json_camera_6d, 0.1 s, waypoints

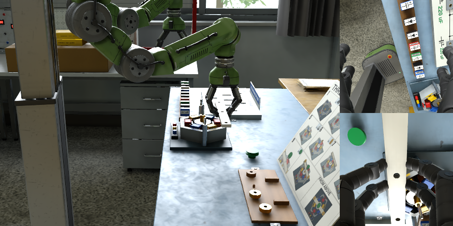R 170 -5 1328, 0 95 32, -100 0 1, 21, tips 18 -18 145, 18 19 145, -18 19 145, -18 -18 145. L 17 -268 1784, 0 94 33, 95 11 -30, 126, tips 18 74 147, 18 -74 147, -18 -74 147, -18 74 147. Base. Camera 574, 0 -94 -33
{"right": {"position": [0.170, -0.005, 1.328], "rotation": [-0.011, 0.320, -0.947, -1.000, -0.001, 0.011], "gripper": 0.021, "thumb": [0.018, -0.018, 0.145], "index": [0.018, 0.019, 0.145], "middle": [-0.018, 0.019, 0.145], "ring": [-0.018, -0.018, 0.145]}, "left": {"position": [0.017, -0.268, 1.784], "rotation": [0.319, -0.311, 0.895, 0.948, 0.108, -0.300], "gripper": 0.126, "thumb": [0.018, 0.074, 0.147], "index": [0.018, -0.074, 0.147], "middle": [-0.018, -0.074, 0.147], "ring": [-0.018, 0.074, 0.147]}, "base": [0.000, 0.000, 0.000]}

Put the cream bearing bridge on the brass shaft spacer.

{"right": {"position": [0.139, -0.049, 1.391], "rotation": [-0.028, 0.329, -0.944, -1.000, -0.009, 0.027], "gripper": 0.006, "thumb": [0.018, 0.011, 0.129], "index": [0.018, -0.023, 0.120], "middle": [-0.018, -0.023, 0.119], "ring": [-0.018, 0.023, 0.119]}, "left": {"position": [0.017, -0.268, 1.783], "rotation": [0.319, -0.312, 0.895, 0.948, 0.107, -0.300], "gripper": 0.126, "thumb": [0.018, 0.074, 0.147], "index": [0.018, -0.074, 0.147], "middle": [-0.018, -0.074, 0.147], "ring": [-0.018, 0.074, 0.147]}, "base": [0.000, -0.001, 0.000]}
